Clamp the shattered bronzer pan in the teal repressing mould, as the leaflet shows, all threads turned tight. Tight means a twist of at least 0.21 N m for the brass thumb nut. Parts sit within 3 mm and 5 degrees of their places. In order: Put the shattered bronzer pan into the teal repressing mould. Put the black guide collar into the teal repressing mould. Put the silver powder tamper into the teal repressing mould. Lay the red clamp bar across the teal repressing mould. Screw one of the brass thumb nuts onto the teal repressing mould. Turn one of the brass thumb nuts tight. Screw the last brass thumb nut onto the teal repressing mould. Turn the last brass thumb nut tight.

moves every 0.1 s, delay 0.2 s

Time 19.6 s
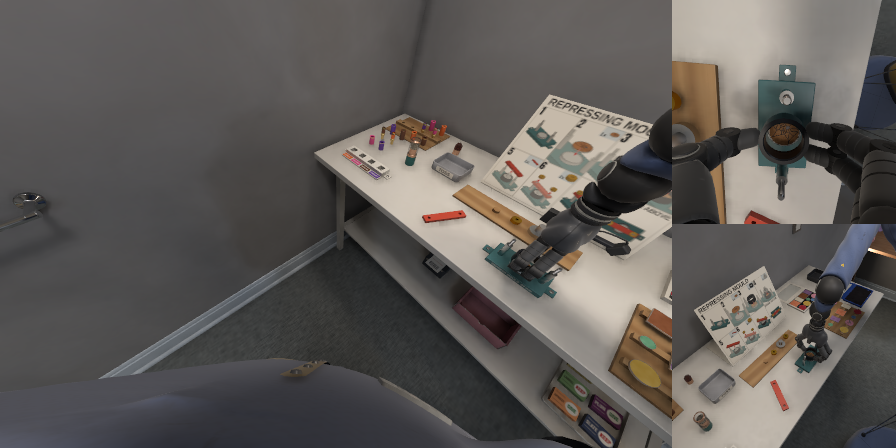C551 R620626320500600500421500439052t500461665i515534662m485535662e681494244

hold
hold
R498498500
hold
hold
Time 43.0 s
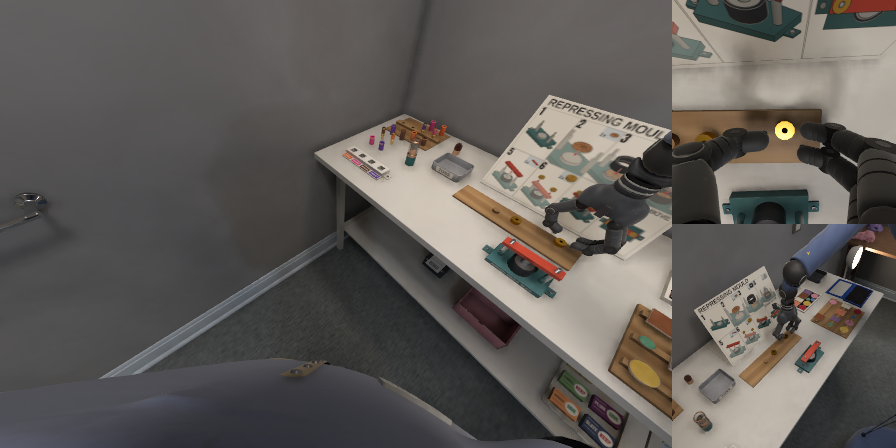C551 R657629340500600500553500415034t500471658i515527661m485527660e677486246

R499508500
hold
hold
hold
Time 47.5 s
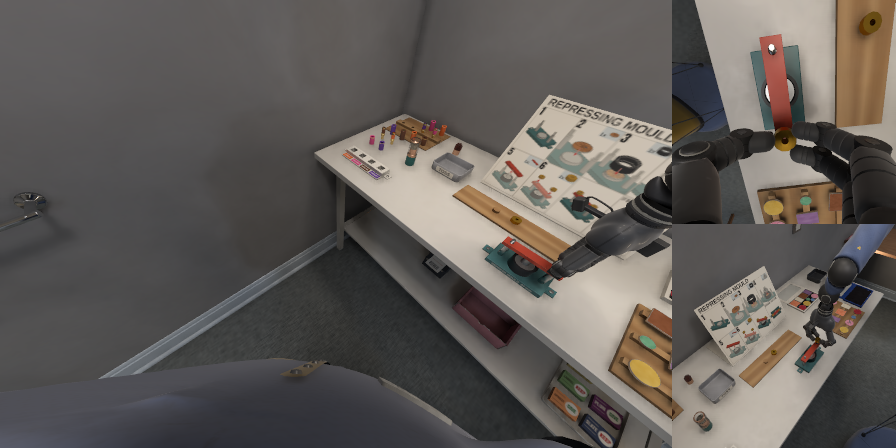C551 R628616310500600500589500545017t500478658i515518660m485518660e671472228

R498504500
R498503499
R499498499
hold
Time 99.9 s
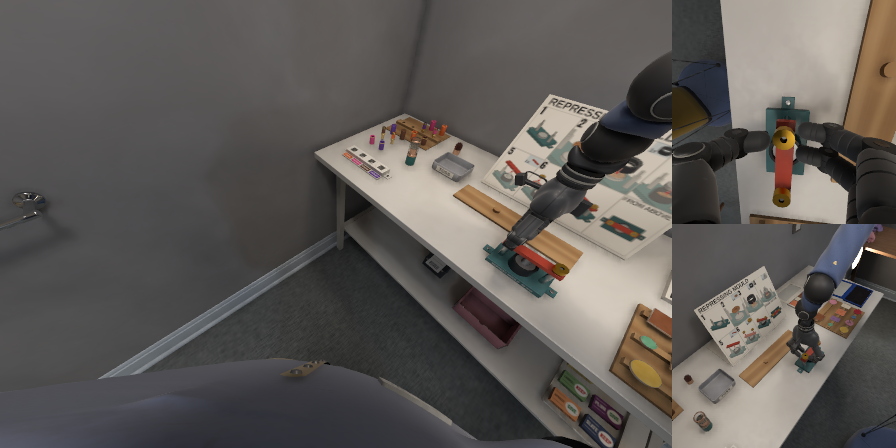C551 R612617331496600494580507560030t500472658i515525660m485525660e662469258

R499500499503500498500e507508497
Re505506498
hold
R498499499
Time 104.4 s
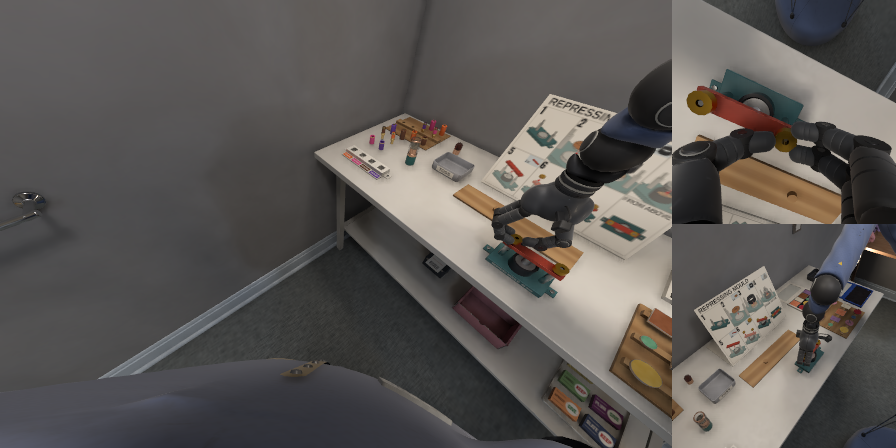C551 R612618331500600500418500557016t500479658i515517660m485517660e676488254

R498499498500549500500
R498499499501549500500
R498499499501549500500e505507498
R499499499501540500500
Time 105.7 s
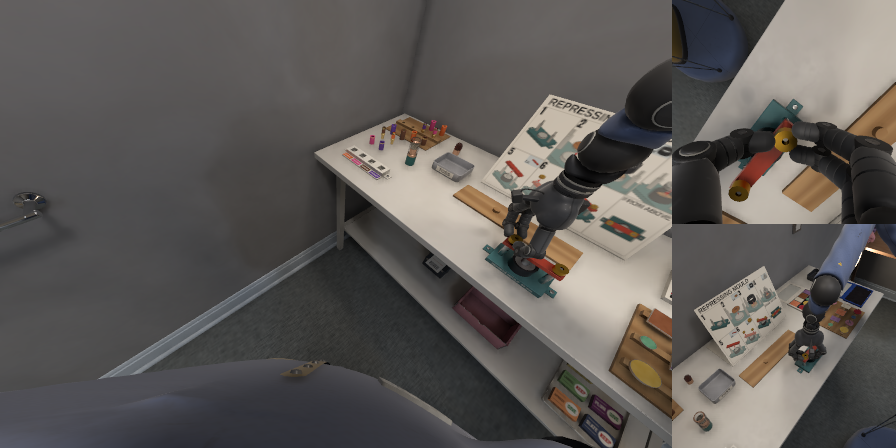C551 R612619330500600500529500596018t500478658i515518660m485518660e677491255

R499499499500469500500t500495500i500506500m500507500e502503497
R499499499500456500500t500497500i500506500m500506500
R499499499500451500500i500504500m500504500
R499498500500450500500m500501500e501500498
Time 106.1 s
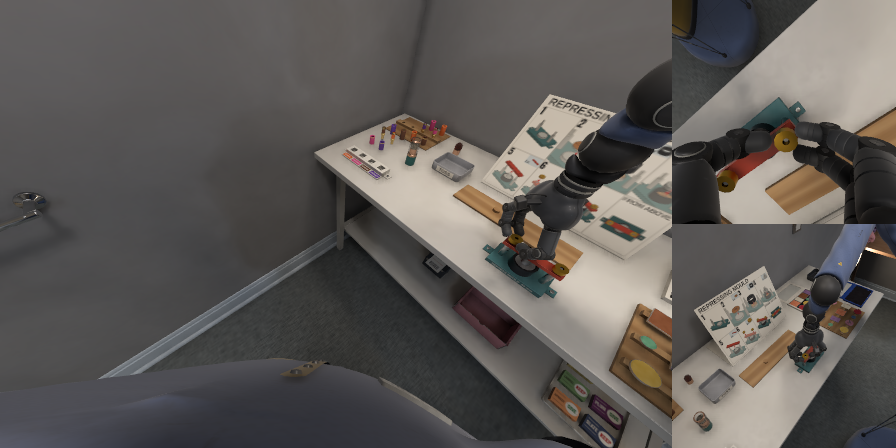C551 R612619330500600500499500600027t500474658i515523660m485523660e677490254

R499498500500450500500
R499499500500450499500
R499499500500450499500e500500500
R499498500500450500500
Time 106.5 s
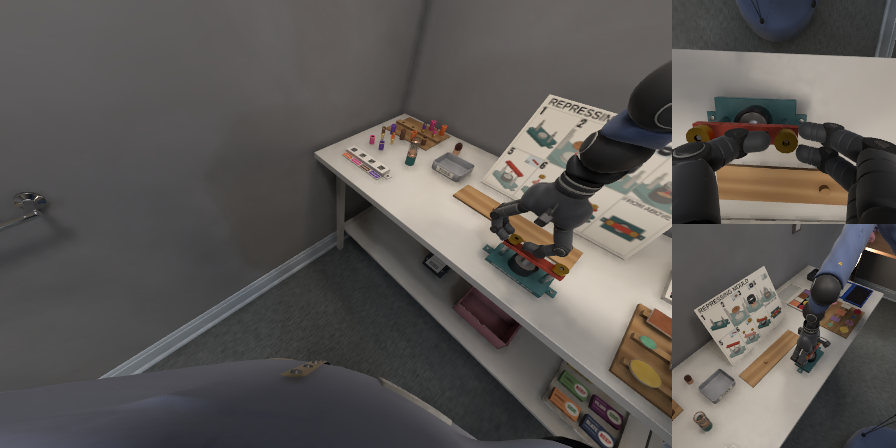C551 R612619330500600500433500574030t500473658i515526660m485525660e677490254

R500498500500450500500
R499498500500451499500e500499499
R498499500500451499500
R498499500500450500500
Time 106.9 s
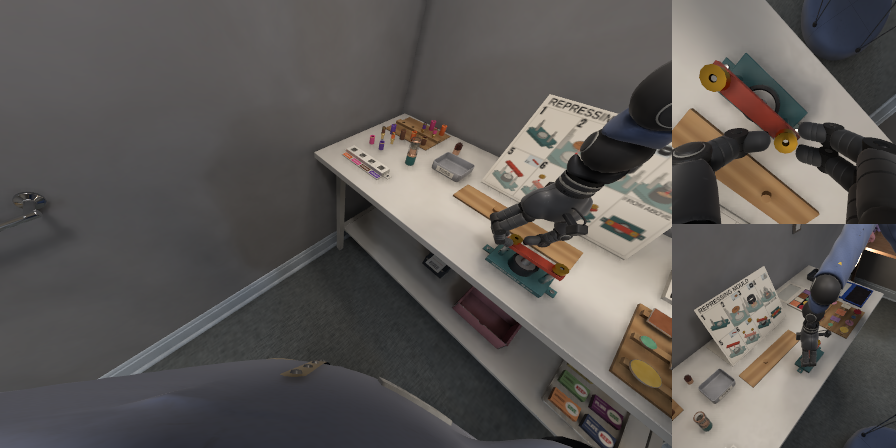C551 R612619330500600500401500511030t500473658i515526660m485525660e676488254

R499498500500450500500e500499499
R499498499500450499500
R499499500500451499500
R498499500500450500500e499500500
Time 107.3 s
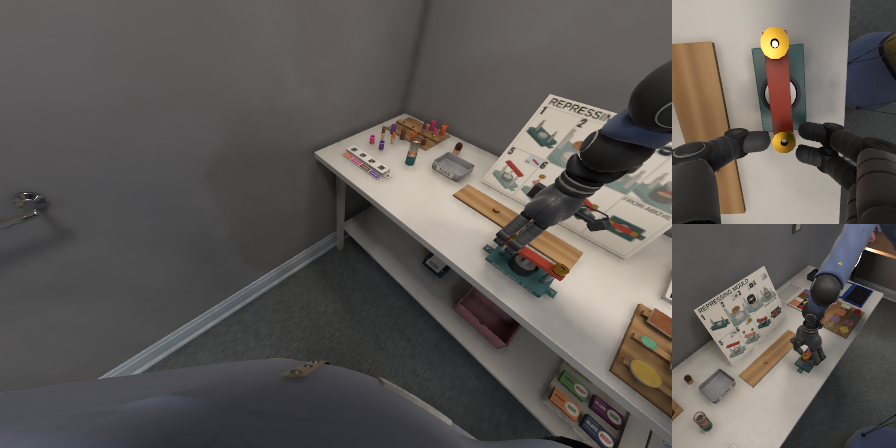C551 R612619331500600500418500443030t500473658i515526660m485525660e675487254

R498498500500450500500
R499498499500450500500e500500499
R499498499500450499500
R498499499500450499500e500500500
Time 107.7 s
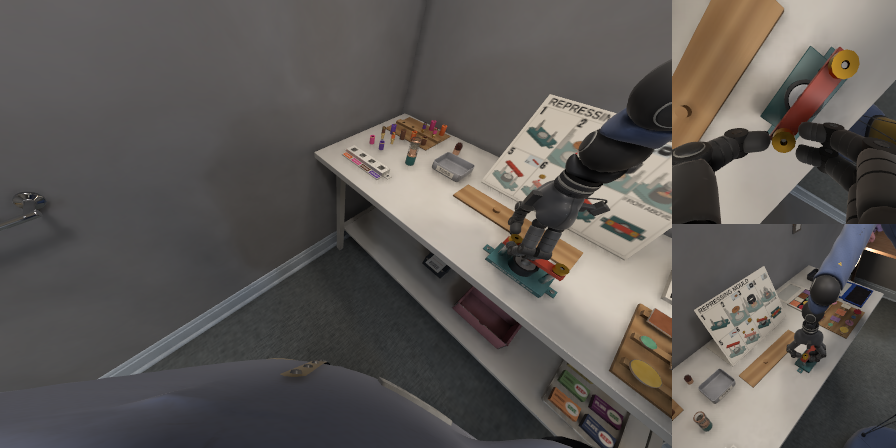C551 R612619331500600500476500403030t500473658i515526660m485525660e674485254

R498499500500450500500
R499499499500450500500
R499498499500451500500e499498499
R498498499500451499500
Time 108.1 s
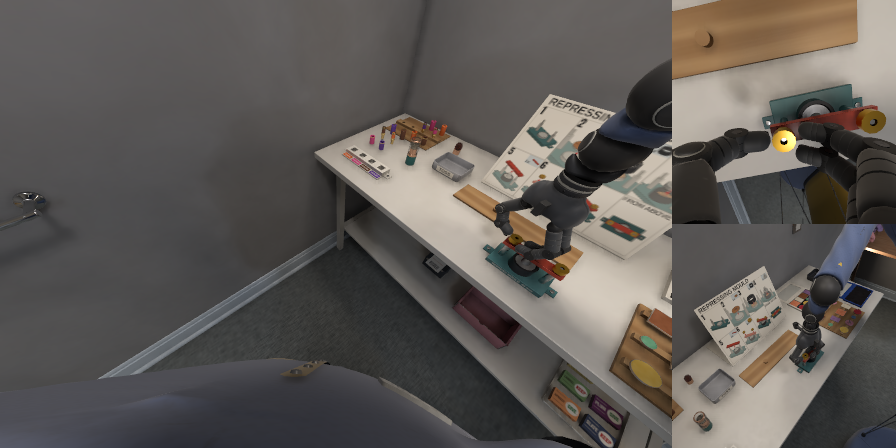C551 R612619331500600500546500411030t500473658i515526660m485525660e673483255

R498499500500451500500e499499500
R498499499500450500500
R499498499500450500500e500500498
R499498499500450499500
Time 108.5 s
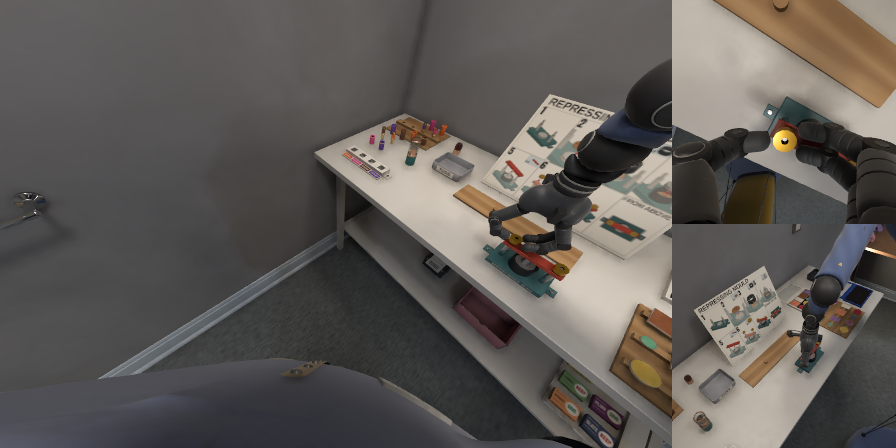C551 R612619331500600500593500464030t500473658i515526660m485525660e672481255

R499499499500451499500
R499499499500450500500e500499499
R499498499500452500500
R499498499500468500500
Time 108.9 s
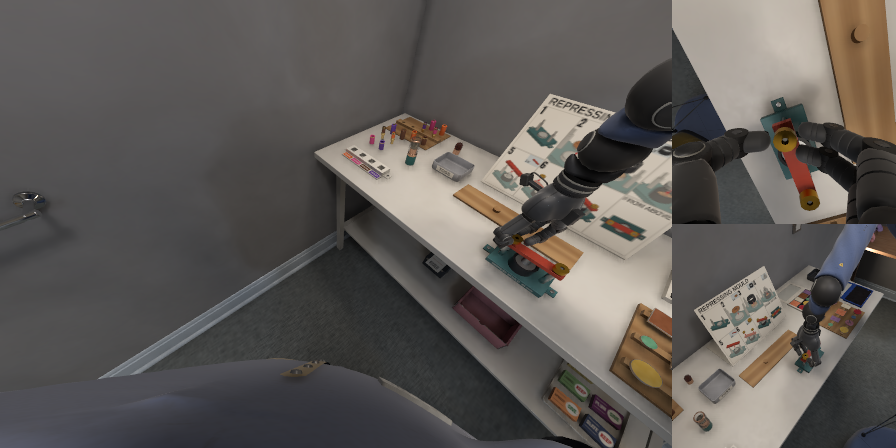C551 R612618330500600500594500534030t500473658i515526660m485525660e670478255

hold
hold
hold
hold
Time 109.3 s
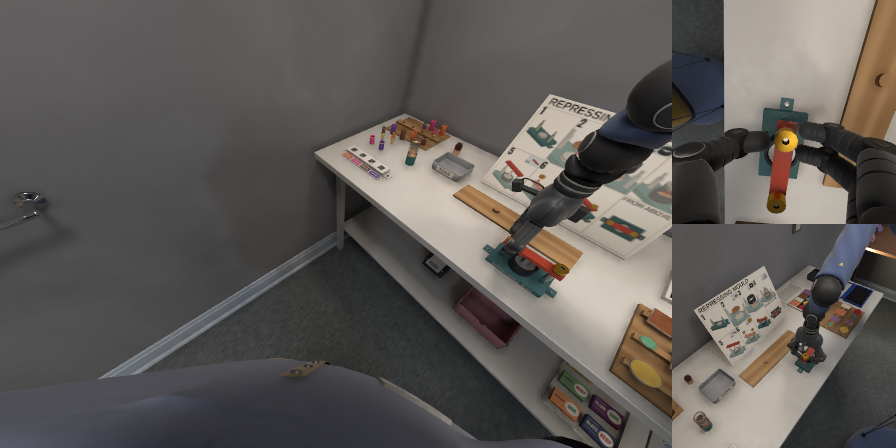C551 R612619330500600500575500566030t500473658i515526660m485525660e669477255

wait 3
R500498500t500506501i500495500m500495500
hold
Ri500495500m500495500
Rt500498500i500495500m500495500
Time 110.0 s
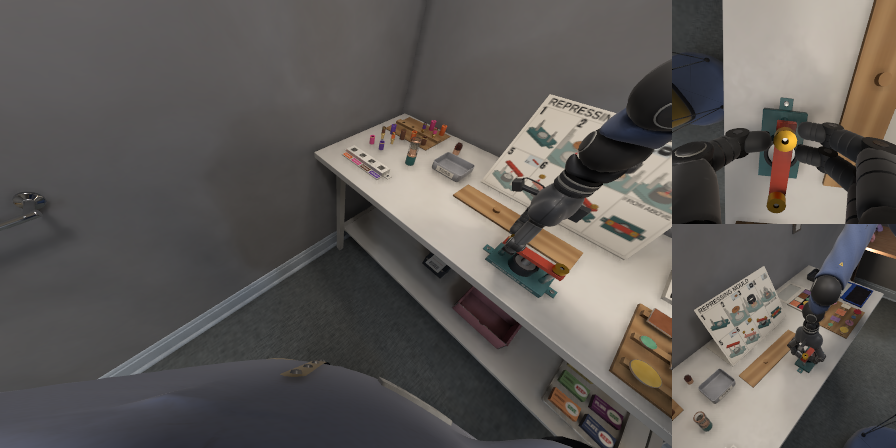C551 R612618330500600500575500566026t500475659i515524660m485523660e669477255

Ri500495500m500495500
R499499500500501500500i500498500m500495500
R499499499500504500500i500501500m500495500
R498499499500509500500t500503499i500498499m500499499e507510499
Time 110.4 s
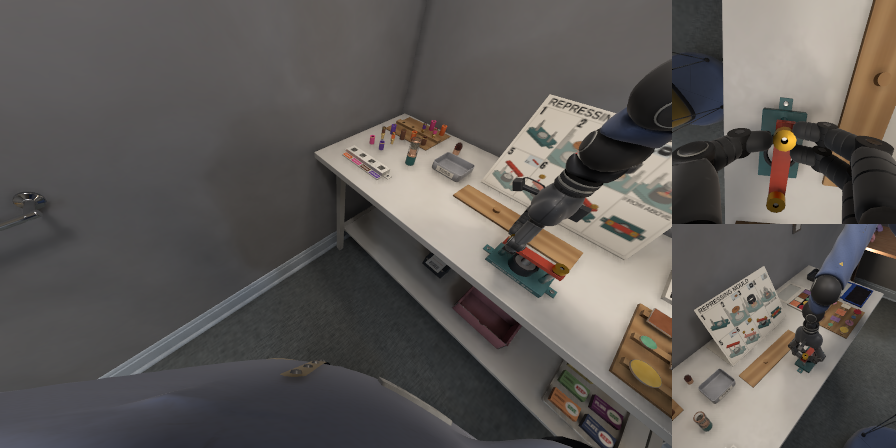C551 R612618331500600500575500566021t500475659i515519660m485518660e669477255

R498499499500524500500t500506498i500495498m500497498e511516499
R498499500500540500500t500509496i500493497m500494496
R499499500500548500500t500508496i500493497m500493496e506510499
R498498500500550500500t500509496i500493497m500493497
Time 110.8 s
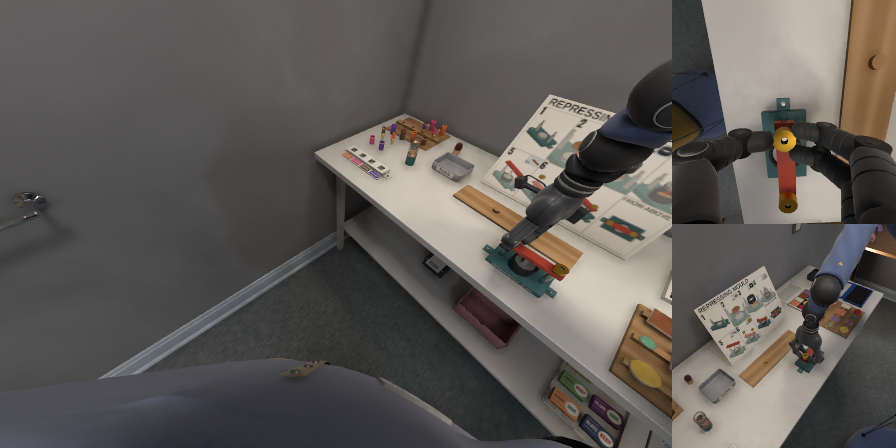C551 R612619331500600500589500546018t500477658i515517660m485517660e671480255

R499498500500550500500m500493497
R499498500500550500500e505507499
R499499500501550500500
R500499500501550500500e505509498
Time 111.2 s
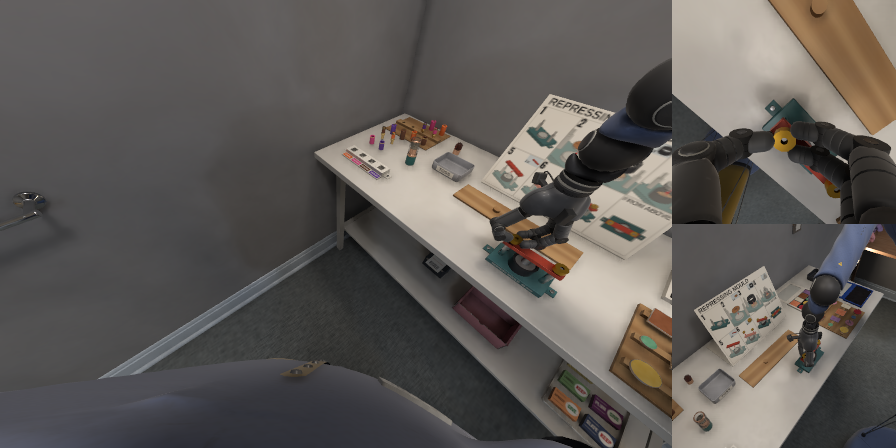C551 R612618331500600499597500476016t500478658i515517660m485516660e672482255

R500498500500550500500
R500499500500549500500e504508499
R500499500500549500500
R500498500500550500500e505508499
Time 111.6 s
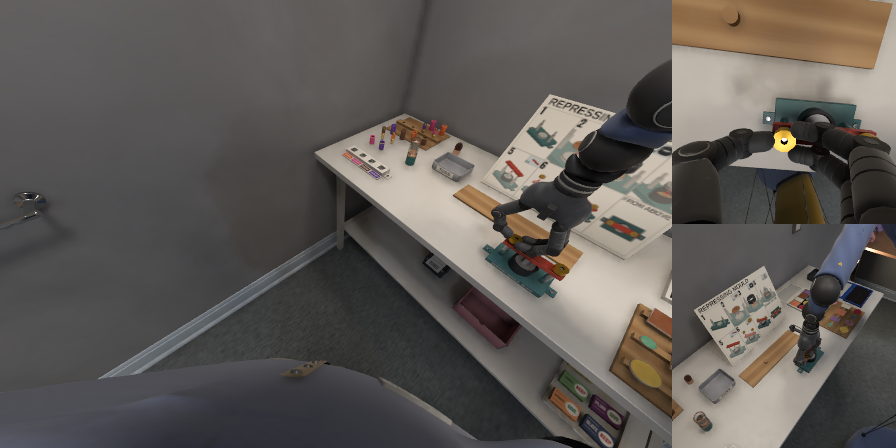C551 R612618331500600500557500418016t500478658i515517660m485516660e674484255

R500498500500550500500
R501499499500550500500
R501499499500550500500e505508497
R501499499500550500500
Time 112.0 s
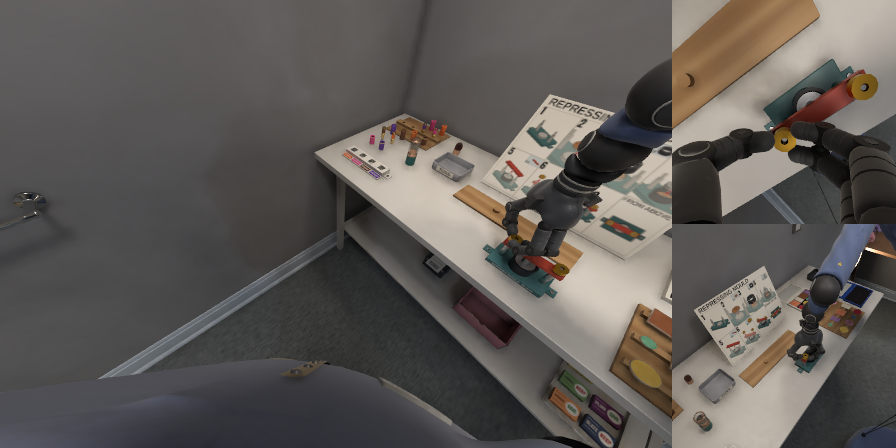C551 R612619331500600500489500401016t500478658i515517660m485516660e675486255

R501499499500550500500
R500499499501550500500e505507497
R500499498501550500500
R500499498500550501500
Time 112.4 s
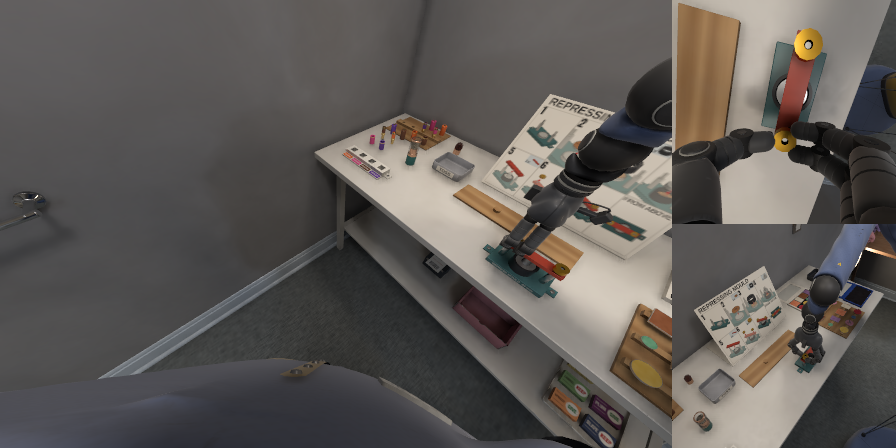C551 R612618331500600500426500433016t500478658i515517660m485516660e676487255

R500499498500550501500e505508497
R500499498500549500500
R500499498500549500500e505508498
R499499498500550500500
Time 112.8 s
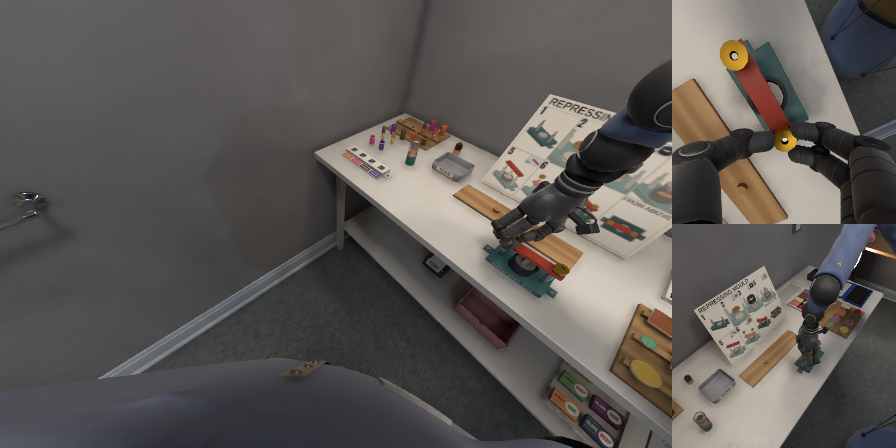C551 R612619331500600500400500499016t500478658i515517660m485516660e677489254

R499499498500550500500
R499499498500550500500e506508497
R499499498500549500500
R499499498500549500500
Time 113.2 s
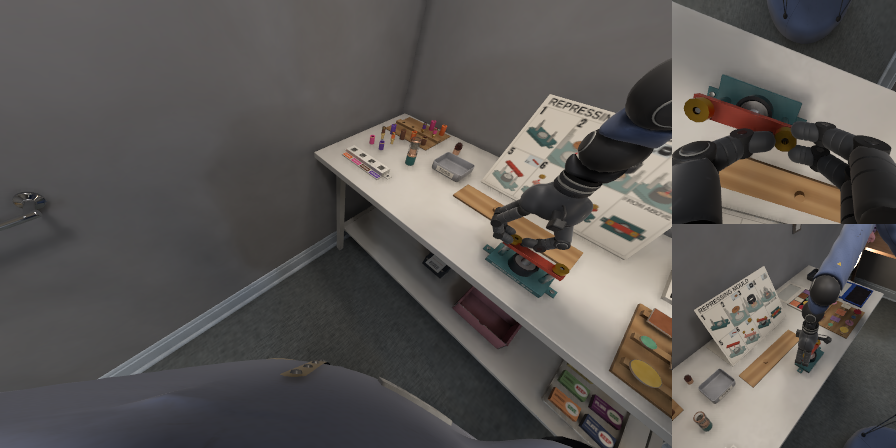C551 R612619331500600500430500571016t500478658i515517660m485516660e678491254

R499499498501549500500e503506498
R499499498501550500500
R499499499500550500500e504507499
R498499499500539500500
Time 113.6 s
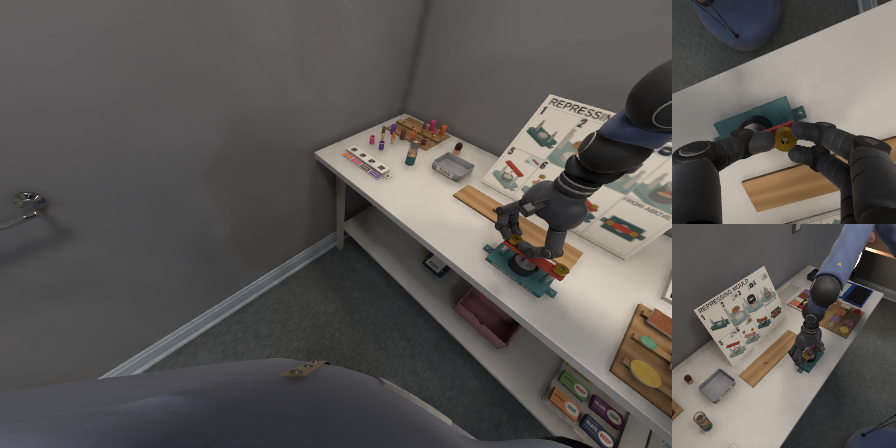C551 R612619330500600500494500600016t500479658i515517660m485516660e678492254

R499499499500520500500
hold
hold
Rt500506497i500494497m500495498
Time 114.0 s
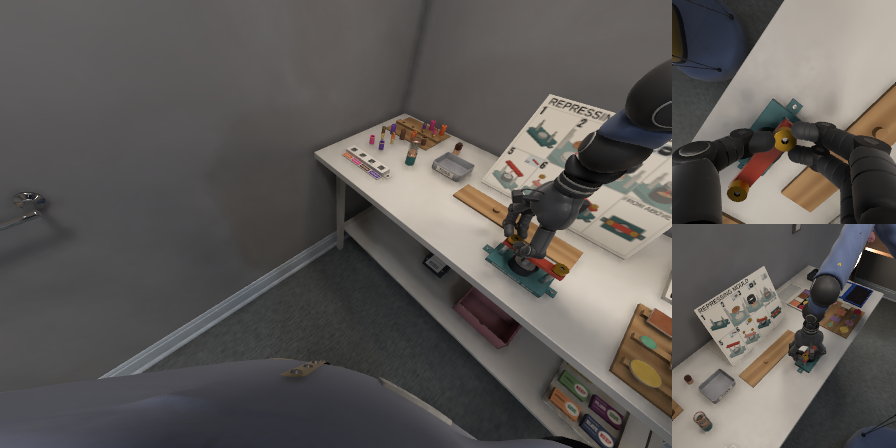C551 R612619331500600500529500596016t500478658i515517660m485516660e678493254

R499499499500499500500t500502499i500498499m500498499
R499499499500497500500t500499500i500501500m500501500
R499499499500491500500t500498500i500502500m500502500
R499499499500476500500t500497500i500503500m500503500
R499498499500460500500t500496500i500504500m500504500e502502497
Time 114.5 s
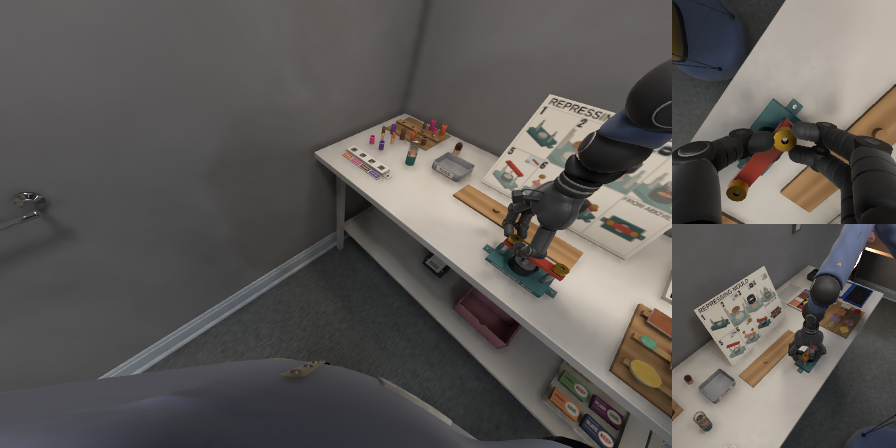C551 R612619330500600500526500596018t500477658i515519660m485517660e678493254

R499498499500451500500t500495500i500506500m500509500
R499498500500450500500t500498501i500505500m500507500
R499498500500451500500i500503500m500504500e500500499
R499498500500451499500t500501500
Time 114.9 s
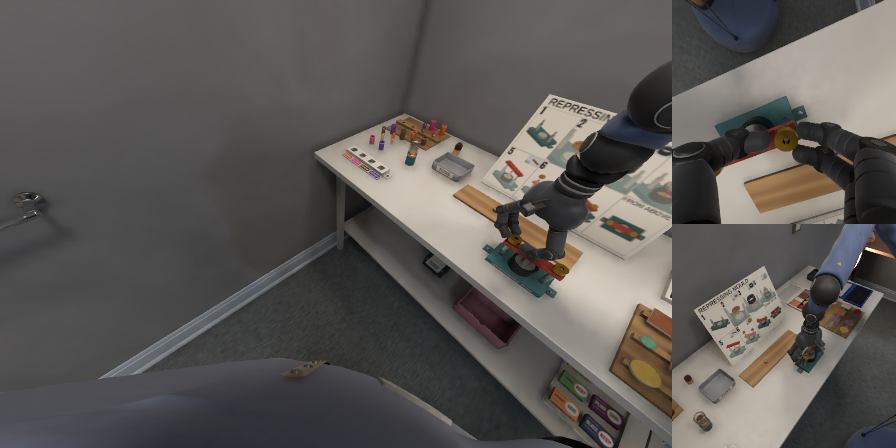C551 R612619330500600500462500592030t500472658i515525660m485524660e678492254

R499499499500450499500e501501499
R499498500500450500500
R499498500500450500500
R499498500500451499500e500499499
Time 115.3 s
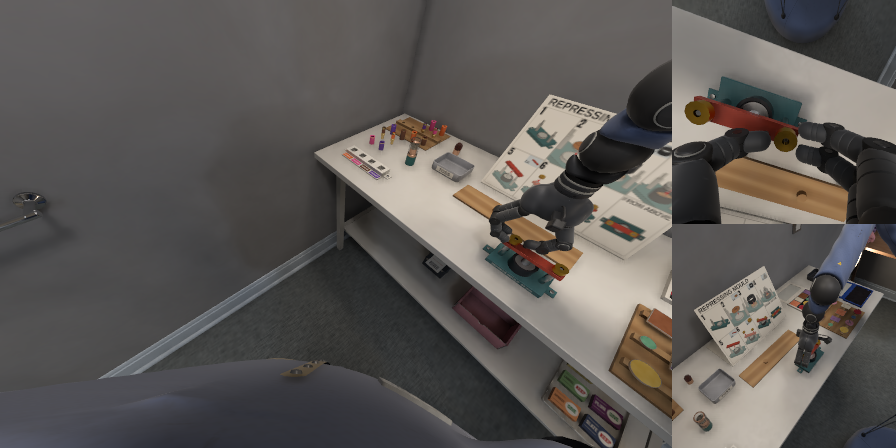C551 R612619330500600500414500552030t500473658i515526660m485525660e678491254

R498498500500450499500
R499499500500450500500
R499499500500450500500e500500499
R499499499500451499500
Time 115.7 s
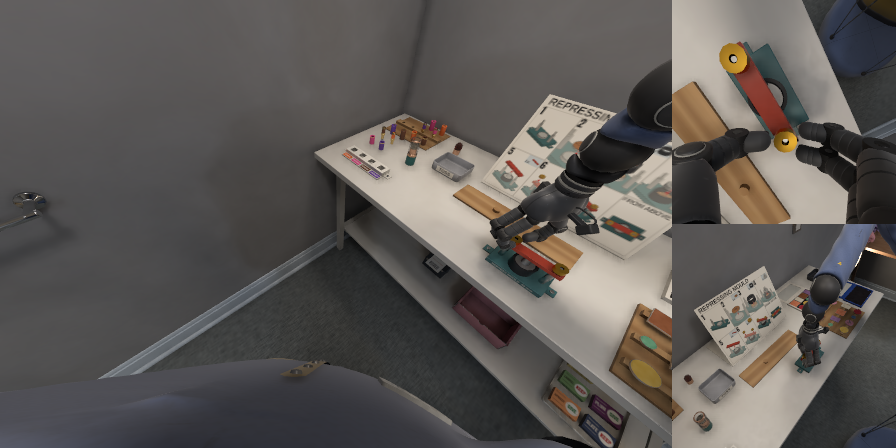C551 R612619331500600500402500483030t500473658i515526660m485525660e677489254

R498498500500451499500e500500500
R498498500500451500500
R498499500500450500500
R499498499500450499500e499498500
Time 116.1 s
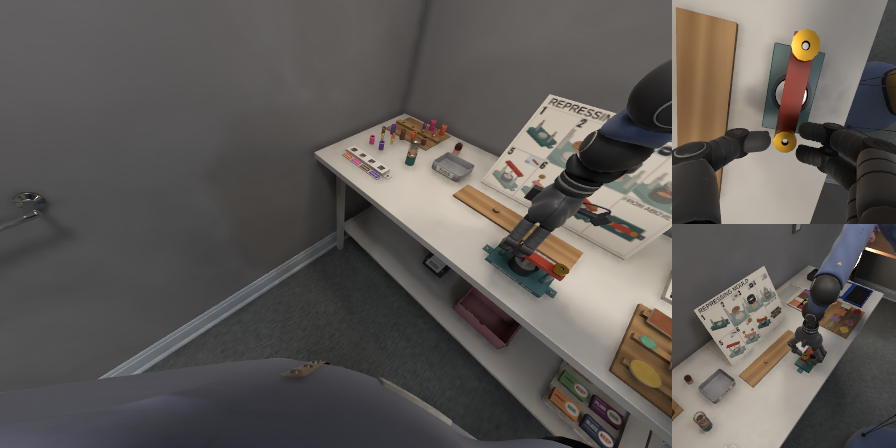C551 R612618331500600500437500422030t500473658i515526660m485525660e676488254

R499498499500450499500
R499499499500450500500
R498499500500451500500e500500500
R498498500500451500500
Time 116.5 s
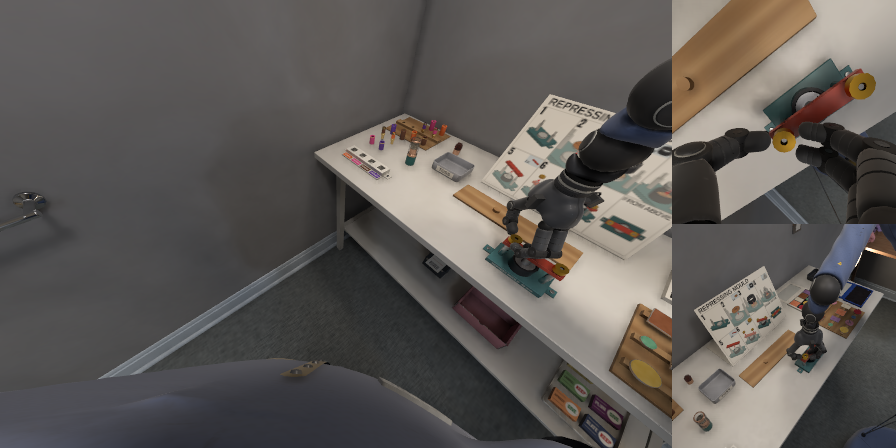C551 R612619331500600500504500400030t500473658i515526660m485525660e675486254

R498498499500450499500
R499498499500450499500e499499499
R498499499500450500500
R499499499500451500500
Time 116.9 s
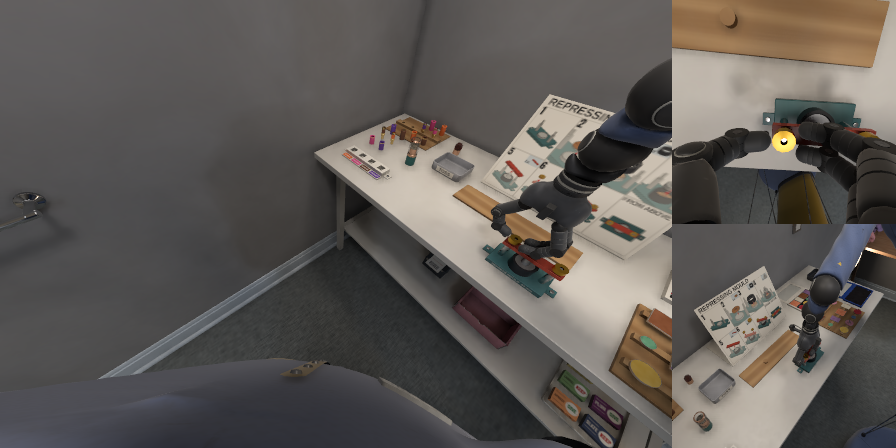C551 R612619331500600500569500428030t500473658i515526660m485525660e673484255

R499498499500450500500e500499499
R499498499500450499500
R499499499500450499500
R499499499500451500500e500499499
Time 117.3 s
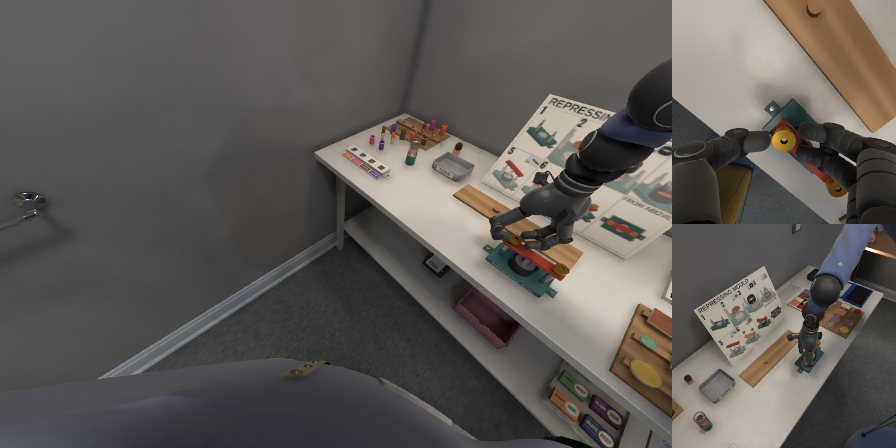C551 R612618331500600500600500491030t500473658i515526660m485525660e673482255

R499498499500451500500
R499499499500461500500
R499499499500480500500e500503500
hold
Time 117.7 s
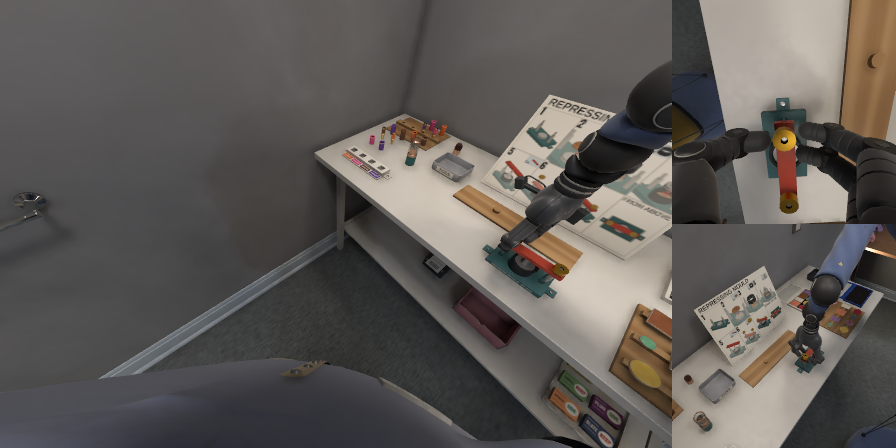C551 R612619331500600500582500558030t500473658i515526660m485525660e672481255

hold
hold
Rt500505500i500495500m500495500
hold
Ri500495500m500495500
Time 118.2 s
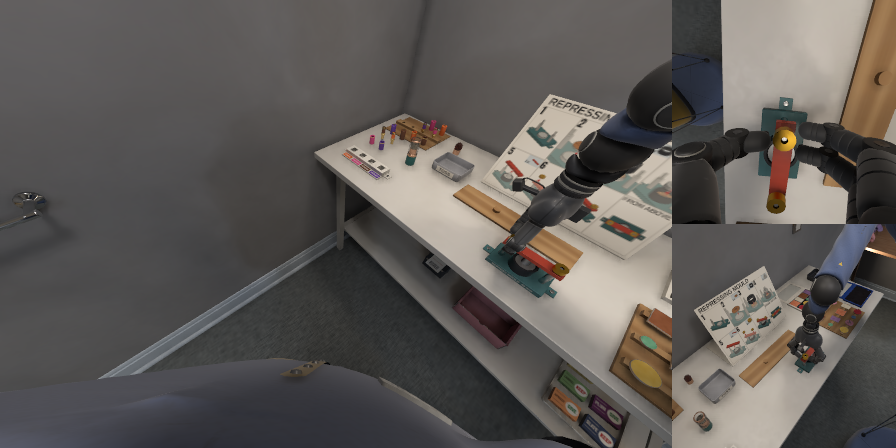C551 R612619330500600500575500566030t500473658i515526660m485525660e671480255

R498498500500501500500t500498500i500495500m500495500
Ri500495500m500495500
R499498500500501500500i500495500m500495500
R499499499500503500500i500498500m500500499
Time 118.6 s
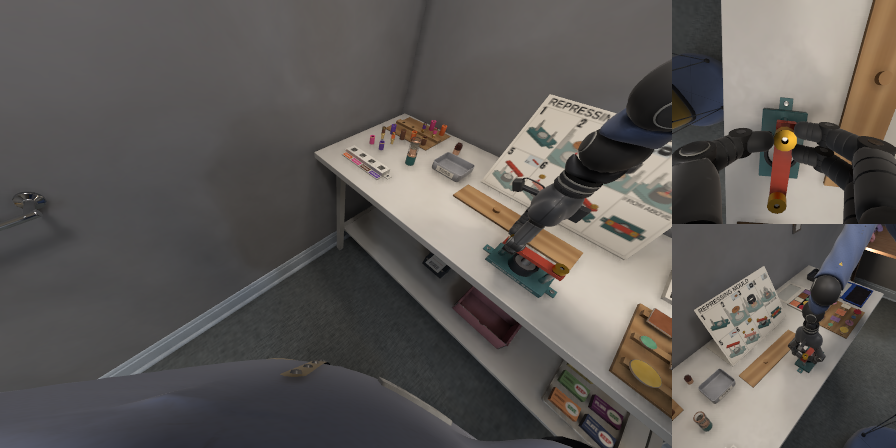C551 R612619330500600500576500565021t500477659i515520660m485520660e671480255

R498499499500509500500t500503499i500499499m500498499
R498499499500525499500t500506498i500497498m500497498
R498498499500540499500t500508497i500495497m500494497e505507500
R499498499500548500500
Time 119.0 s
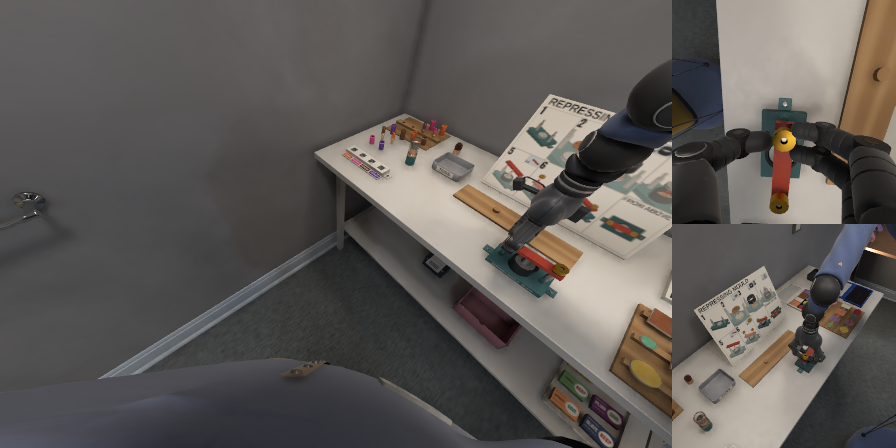C551 R612619331500600500582501557020t500476658i515517660m485518660e671480255

R499499500501550501500t500507497i500494497m500493497
R499498500501550500500m500494497
R499498500500550500500t500508497i500493497m500493497e505507499
R499498500500549500500
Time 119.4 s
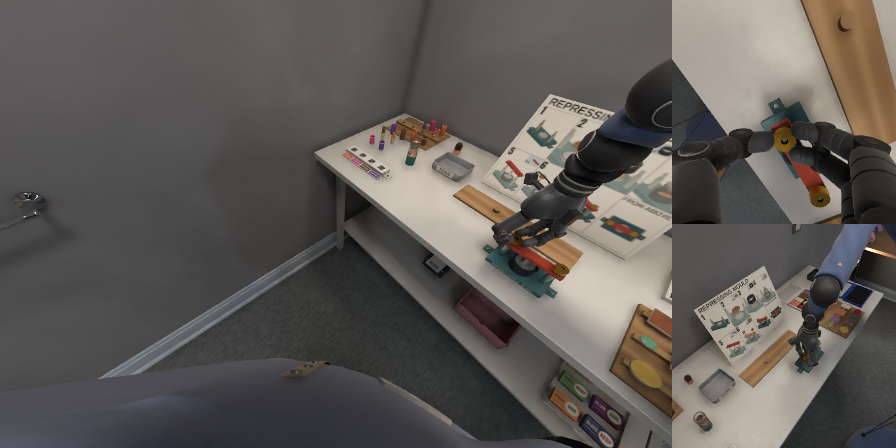C551 R612619331500600500600500501017t500477658i515517660m485517659e672482255

R500498499500550500500
R499498499500549500500e504508498
R499498499500550500500
R500498499500550500500
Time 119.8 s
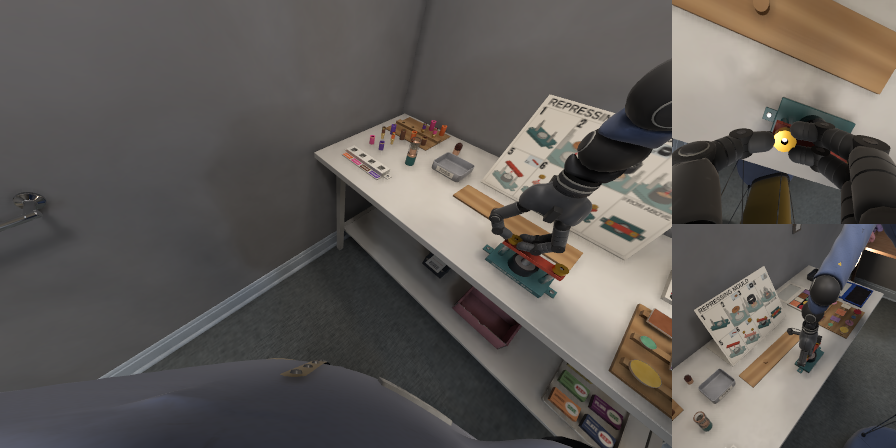C551 R612619331499600500576500435016t500478658i515516660m485516660e673484255

R500498499500550500500e505507498
R499498499500549500500
R500498499500549500500e505508499
R500498499500550500500
